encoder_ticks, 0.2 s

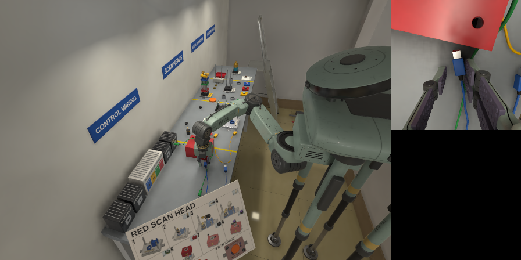R joints 62 102 -80 125 102 -96 -39, 611 -6 873, 1 -9 -100, -97 -23 1, 30. Torso joints 602. Base. Camera 376 703 1672, 29 -74 -61, -95 -32 -5
2752,3205,1139,3471,3213,957,1604,30,602,0,0,2048

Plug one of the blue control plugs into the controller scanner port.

2756,3201,1139,3477,3209,958,1592,30,602,0,0,2048
